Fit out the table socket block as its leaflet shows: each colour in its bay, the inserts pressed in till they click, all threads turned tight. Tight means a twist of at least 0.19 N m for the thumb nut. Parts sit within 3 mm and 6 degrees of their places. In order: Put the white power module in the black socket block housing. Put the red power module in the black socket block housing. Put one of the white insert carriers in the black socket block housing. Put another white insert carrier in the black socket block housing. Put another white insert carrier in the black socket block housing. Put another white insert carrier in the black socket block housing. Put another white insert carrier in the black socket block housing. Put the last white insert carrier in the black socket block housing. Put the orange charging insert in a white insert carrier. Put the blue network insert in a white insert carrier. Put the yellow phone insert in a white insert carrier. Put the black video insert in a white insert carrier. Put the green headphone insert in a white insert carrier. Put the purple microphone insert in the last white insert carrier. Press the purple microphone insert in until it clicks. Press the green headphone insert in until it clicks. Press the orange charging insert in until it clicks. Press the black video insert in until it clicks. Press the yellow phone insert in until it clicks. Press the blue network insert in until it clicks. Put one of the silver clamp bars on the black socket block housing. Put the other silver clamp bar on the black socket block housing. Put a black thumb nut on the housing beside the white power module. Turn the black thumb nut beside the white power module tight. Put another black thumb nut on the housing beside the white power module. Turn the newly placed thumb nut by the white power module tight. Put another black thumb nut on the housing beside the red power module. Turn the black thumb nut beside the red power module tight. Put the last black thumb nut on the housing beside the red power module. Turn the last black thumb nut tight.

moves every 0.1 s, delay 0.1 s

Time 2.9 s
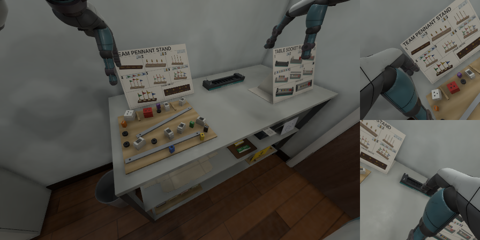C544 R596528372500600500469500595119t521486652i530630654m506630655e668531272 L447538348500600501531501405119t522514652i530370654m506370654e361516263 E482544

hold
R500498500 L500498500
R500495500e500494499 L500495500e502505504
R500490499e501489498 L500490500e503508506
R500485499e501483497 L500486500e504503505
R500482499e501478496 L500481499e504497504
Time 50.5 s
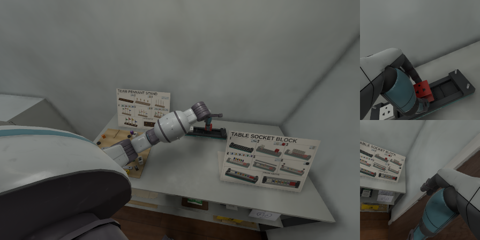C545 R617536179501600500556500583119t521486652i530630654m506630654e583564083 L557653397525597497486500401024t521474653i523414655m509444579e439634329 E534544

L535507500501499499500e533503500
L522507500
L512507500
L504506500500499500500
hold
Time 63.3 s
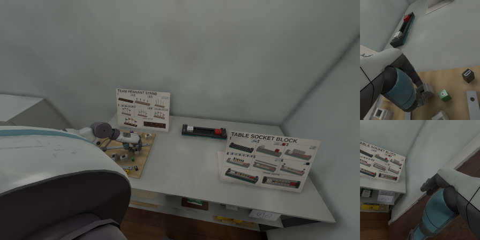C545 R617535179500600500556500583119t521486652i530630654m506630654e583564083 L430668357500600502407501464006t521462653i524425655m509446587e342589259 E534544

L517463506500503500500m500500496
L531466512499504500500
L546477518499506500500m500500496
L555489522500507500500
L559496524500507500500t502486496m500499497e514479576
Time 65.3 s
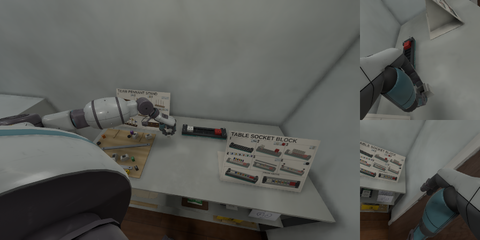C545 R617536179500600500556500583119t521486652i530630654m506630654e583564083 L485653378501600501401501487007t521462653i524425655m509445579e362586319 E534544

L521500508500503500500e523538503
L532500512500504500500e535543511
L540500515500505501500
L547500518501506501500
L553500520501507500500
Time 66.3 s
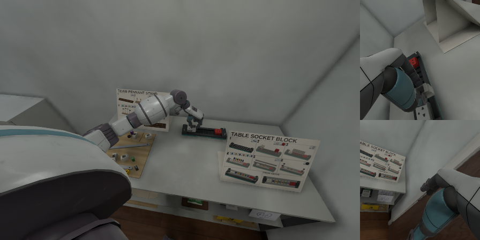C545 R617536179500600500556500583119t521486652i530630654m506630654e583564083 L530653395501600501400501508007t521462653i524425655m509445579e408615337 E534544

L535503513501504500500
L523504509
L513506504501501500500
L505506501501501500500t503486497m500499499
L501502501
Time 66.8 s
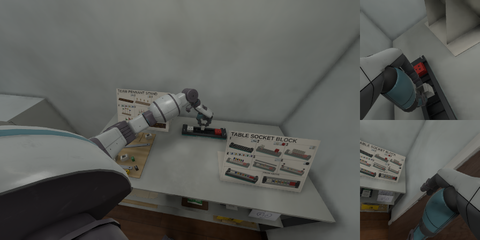C545 R617536179500600500556500583119t521486652i530630654m506630654e583564083 L544656400500600502401500513007t521462653i524425655m509445579e428617343 E534544

hold
hold
L499507500500499499500
L499512501500498498500
L499515501
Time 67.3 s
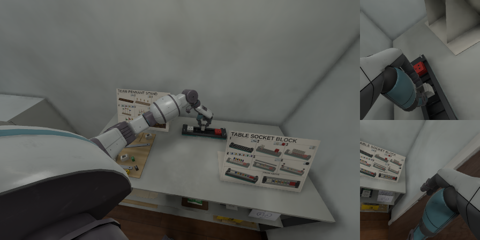C545 R617536179500600500556500583119t521486652i530630654m506630654e583564083 L544658401501600502401501512007t522462653i524424655m509444578e427618343 E534544

L499514501500498499500
L499513500
L499510500
L500509500
L500510500
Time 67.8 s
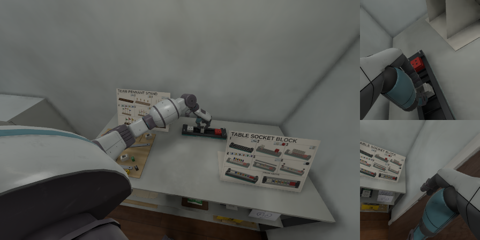C545 R617535179500600500556500583119t521486652i530630654m506630654e583564083 L543664401503600502401503510007t522462653i524424655m509444578e427620340 E534544

L500509500
L500507500
hold
hold
hold
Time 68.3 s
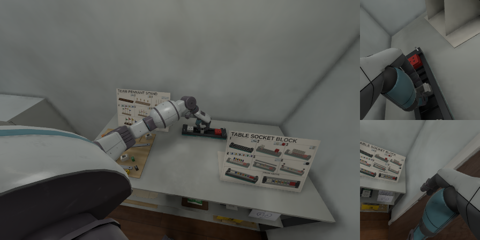C545 R617536179500600500556500583119t521486652i530630654m506630654e583564083 L543668401503600502401503510007t522462653i524424655m509444578e427621339 E534544

Lt501493498i501507498
L500500500499499500500t500499500i500501500
Lt500501500i500499500
L500500500500500500500
Lt500501500i500499500
L500499500
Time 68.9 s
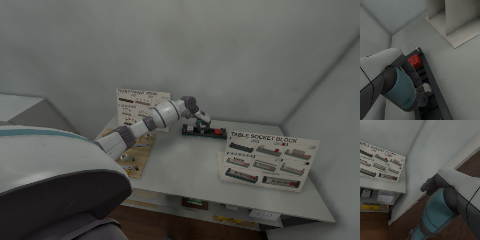C545 R617536179500600500556500583119t521486652i530630654m506630654e583564083 L543668401503600501401503510010t521464654i524422655m509444578e427621339 E534544

L500492500t500505500i499495500m500500501
L500484500t500508499i499491499m500500502
L500478500t500506499i499493499m500502509
L500478500t500502500m500500507
L500482500m500500508
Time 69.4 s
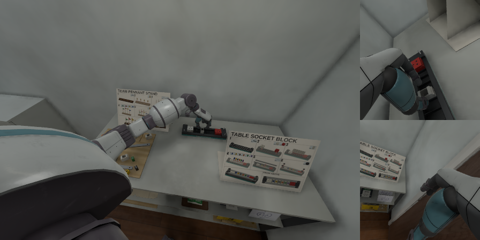C545 R617536179500600500556500583119t521486652i530630654m506630654e583564083 L543662401503600501401503510020t521470653i523415655m509445582e426620341 E534544

L500488500m500500503
L500494501m500500503
Lm500500503
hold
Lm500500502
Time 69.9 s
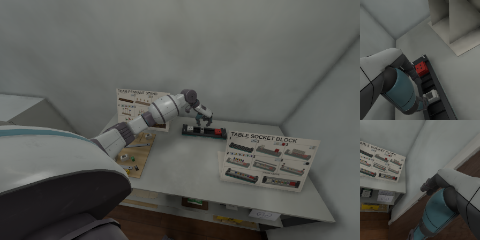C545 R617536179500600500556500583119t521486652i530630654m506630654e583564083 L543656401503600501401503510020t521470653i522414655m509445590e426618342 E534544

L498500499t500502500i500498500m500500502
L490500498500499500500t500505500i499495500
L478500497500497500500t500509500i499492500
L464500496500494500500t500509500i499491500
L451500495500492500500
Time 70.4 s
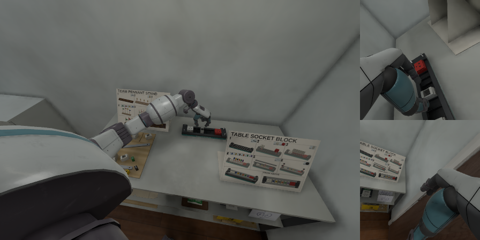C545 R617536179500600500556500583119t521486652i530630654m506630654e583564083 L539656400503600501400502508027t521475653i522409655m509445593e421618341 E534544

L443500493500492500500
L440500492499491500500
L440500492499490500500
L440501493499490501500
L442501493499491501500
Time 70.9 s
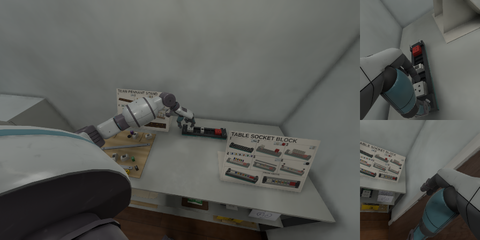C545 R617536179500600500556500583119t521486652i530630654m506630654e583564083 L506656396502600502401503489036t521481653i521403655m509445593e385608327 E534544

L444500493499492500500
L449500494500492500500
L454500495500493501500
L457501494499493501500e467461485
L460501495499494501500e472466485
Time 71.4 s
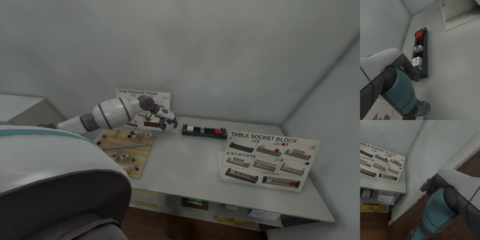C545 R617535179500600500556500583119t521486652i530630654m506630654e583564083 L480656393502600502403502475036t521481653i521403655m509445593e366593318 E534544

L464500495499495500500e480491476
L465501496499494500500e487518466
L460502496500494501500e491532457
L454506494500493501500e490525456
L458509494500493501500e490513463
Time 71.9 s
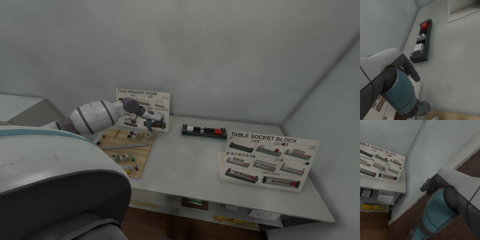C545 R617535179500600500556500583119t521486652i530630654m506630654e583564083 L458657390502600501407502464036t521481653i521403655m509445593e355592302 E534544

L467514495499495501500
L480515498499497501500
L491515499
L498510500500499501500
hold
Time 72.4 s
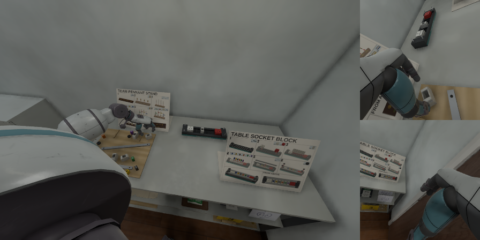C545 R617535179500600500556500583119t521486652i530630654m506630654e583564083 L443664388501600501410502457036t521481653i521403655m509445593e352598289 E534544

hold
L500501500
L500507500
L501512500
L501514500
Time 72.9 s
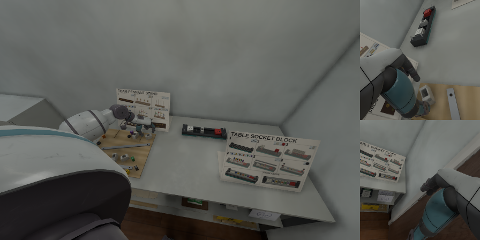C545 R617535179500600500556500583119t521486652i530630654m506630654e583564083 L443666388501600501410501456036t521481653i521403655m509445593e353599289 E534544

L500514501
L500512500
L500507500
L500504499
L500502499500501501500
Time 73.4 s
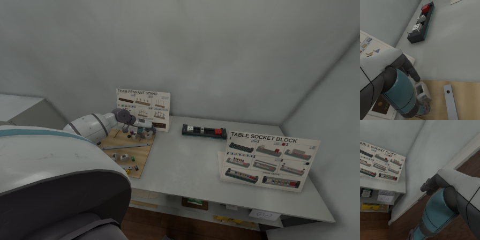C545 R617535179500600500556500583119t521486652i530630654m506630654e583564083 L444672389501600501410501456036t521481653i521403655m509445593e354601289 E534544

L500500500
hold
Lt500496500i500502500
Lt500493500i500505500
hold
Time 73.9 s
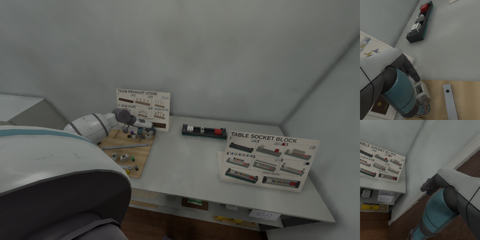C545 R617535179500600500556500583119t521486652i530630654m506630654e583564083 L444672388500600501410500457034t521479653i521404655m509445593e354600289 E534544

Lt500495500i500505500
Lt500496500i500505500
Lt500496500i500505500
Lt500501500i500501500
Lt501496499i501505499m500500499
Lt501490498i501510498m500501496
Lt502485497i502513497
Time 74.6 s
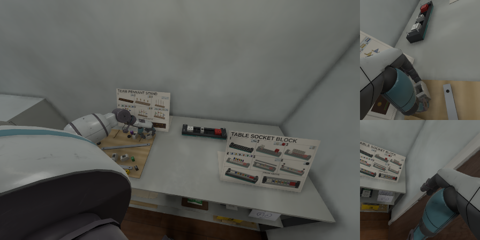C545 R617535179500600500556500583119t521486652i530630654m506630654e583564083 L444672389500600501410500457024t521473653i522411655m509445592e354600289 E534544

L500498500t501486497m500500496
L500489500t501486497i502513498m500500496
L502477500500499500500m500500496
L514465502500495500500m500500496
L529460505500490500500i502514497m500500496
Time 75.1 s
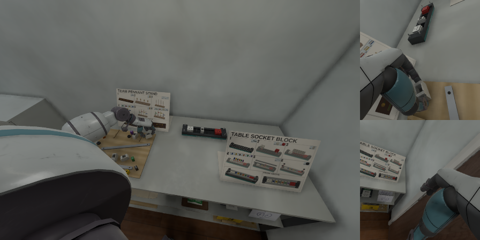C545 R617535179500600500556500583119t521486652i530630654m506630654e583564083 L445665388500600501410501456022t521471653i522411655m509446586e353598290 E534544

L544471508500486500500
L554486510500483500500m500500496e517504532
L555496510500482500500e523512532
L552498509501483500500e530525526
L550500507501484499500m500498498e538539519
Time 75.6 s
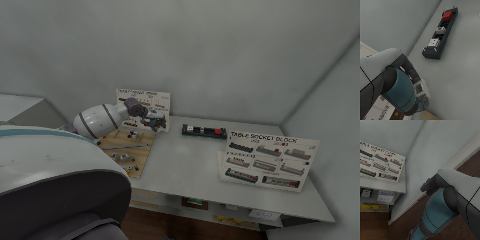C545 R617536179500600500556500583119t521486652i530630654m506630654e583564083 L469655393499600500427500432022t521471653i523411654m509446580e363602306 E534544

L552500507501484499500e547546517
L555501508500483500500
L560500510501481500500
L565501510501479500500
L566501509501480500500
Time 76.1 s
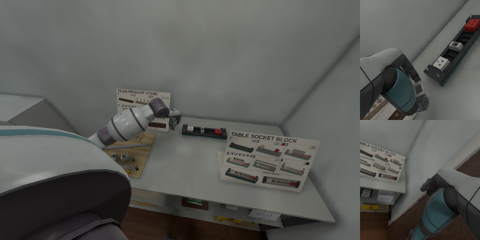C545 R617535179501600500556500583119t521486652i530630654m506630654e583564083 L496654397501600500450500413023t521471653i523411654m509444578e386622314 E534544

L562501509501481500500
L553502507501483500500
L544503505501487501500
L530506503501491501500
L517508502500495500500
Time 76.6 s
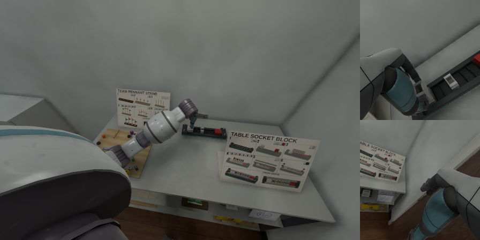C545 R617535179500600500556500583119t521486652i530630654m506630654e583564083 L527655402501600500483500401023t521471653i523411654m509444578e428638321 E534544

L507507500500498500500
L502503500
hold
hold
L500506500501500500500
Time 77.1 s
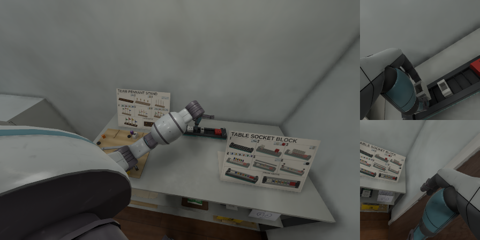C545 R617535179500600500556500583119t521486652i530630654m506630654e583564083 L530657403501600500487500401023t521471653i523411654m509444578e430639321 E534544

L499512500501499501500
L498515499
L499514499
L499513499501500500500
L499511500
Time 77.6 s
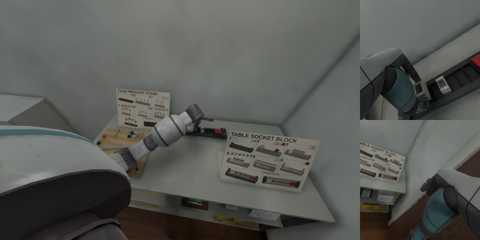C545 R617535179500600500556500583119t521486652i530630654m506630654e583564083 L530663403501600501487501401023t521471653i523411654m509444578e429640319 E534544

L500509500
L500509500
L500508500
L500507500
L500504500
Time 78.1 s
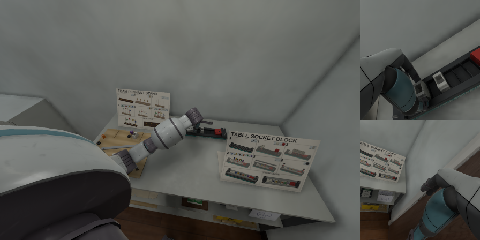C545 R617535179500600500556500583119t521486652i530630654m506630654e583564083 L530668403500600502487502401023t521471653i523411654m509444578e429641317 E534544

hold
hold
L500501500500499500500t501493499i500507499
Lt499500500i500501500
Lt500501500i500499500
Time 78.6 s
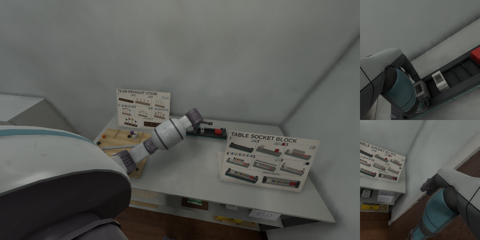C545 R617535179500600500556500583119t521486652i530630654m506630654e583564083 L530669403501600502488502401024t521472653i522411655m509444578e429642316 E534544

hold
Lt500501500i500499500
L500499500t500502500
L500489500t500506500i500496500m500500501
L497477500t500509500i499493500m500501506e497493509
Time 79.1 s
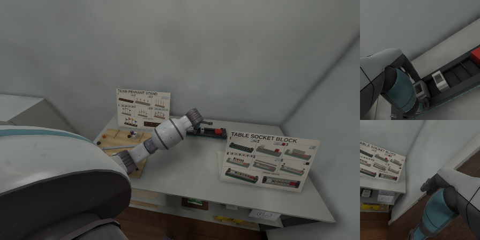C545 R617535179500600500556500583119t521486652i530630654m506630654e583564083 L529668402500600502488502401027t521474653i522409655m509444578e429642316 E534544

L483467498500501500500t500507500i499494500m500501507
L465465496i499498500m500500507
L449470495499501500500t500501500m499500507
L440478494m499501506
L436483494499502501500m500501505
